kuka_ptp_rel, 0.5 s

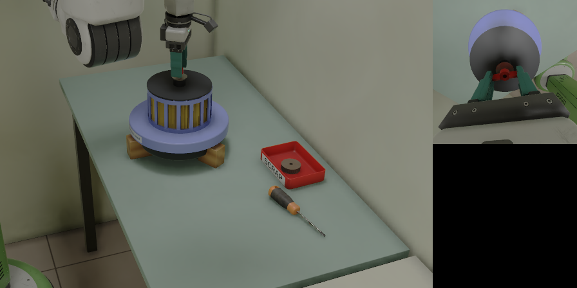R joints -137 94 106 92 -93 -74 -138, 320 489 249, 0 0 -100, 9 -100 0, 50. Torso joints 499. Base. Camera 760 -981 998, -18 82 -54, 97 24 3

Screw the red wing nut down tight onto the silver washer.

PTP_REL {A1 0.31, A2 0.00, A3 -0.12, A4 0.03, A5 0.01, A6 -0.12, A7 -0.34}
GRIP(38.4)
